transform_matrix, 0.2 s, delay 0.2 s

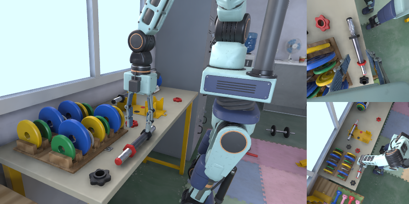R 285 260 88, 1 -1 -100, -100 4 -1, 62. Base. Camera 25 828 377, 33 -89 -31, -93 -36 5
matrix: -0.042 -0.999 0.007 0.285 -0.999 0.042 -0.013 0.260 0.013 -0.008 -1.000 0.088; gripper: 0.062
base: 0.000 0.000 0.000

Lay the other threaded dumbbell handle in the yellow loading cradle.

matrix: -0.041 -0.999 0.004 0.283 -0.999 0.041 -0.007 0.264 0.006 -0.005 -1.000 0.069
